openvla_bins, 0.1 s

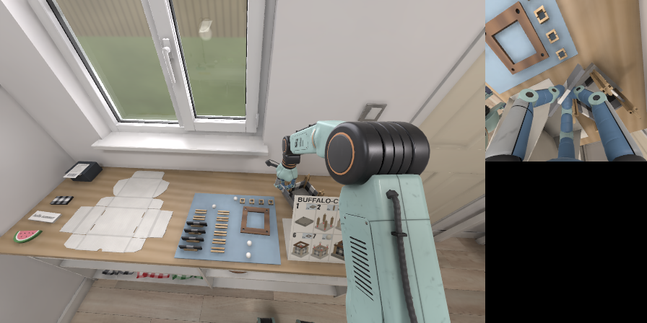R 194 121 780, 0 73 69, 87 -34 36, 0, tips 0 -11 145, 4 5 145, -6 5 144. Base. Camera 790, 0 -73 -69

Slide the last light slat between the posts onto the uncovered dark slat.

145 125 130 128 134 135 87 128 128 128 128 128 128 128 128 128 128 128 128
